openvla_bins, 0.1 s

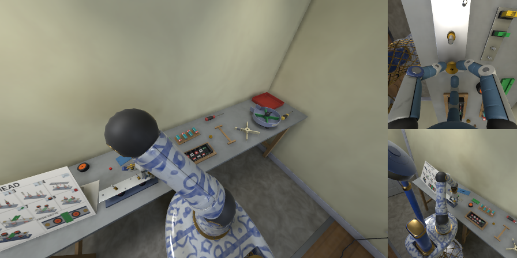R -252 240 733, 0 68 73, 5 -73 68, 27, tips 0 -22 146, 19 6 144, -17 16 146. Base. Camera 804, 0 -67 -74

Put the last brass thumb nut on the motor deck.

128 119 118 128 128 128 51 128 128 128 129 130 128 126 127 128 128 128 128
